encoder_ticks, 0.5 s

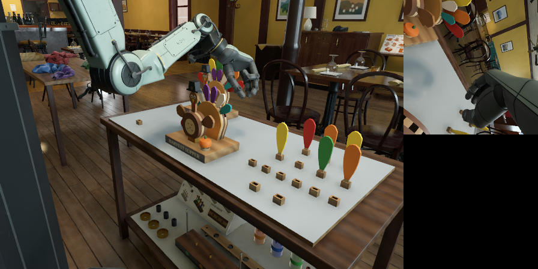R joints -56 14 98 -34 -79 0, 504 393 200, 36 -38 -85, 75 67 1, 24, tips 20 35 149, 31 78 150, 8 78 150, -13 48 80. Torso joints 698. Base. Camera 370 -538 420, -2 93 -38, 100 2 1
1412,2211,3168,1656,1150,2045,24,20,35,149,31,78,150,8,78,150,-13,48,80,698,0,0,2048

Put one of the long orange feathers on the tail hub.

1649,2252,3122,1928,1224,1900,25,20,35,149,31,78,150,8,78,150,-13,48,79,698,0,0,2048
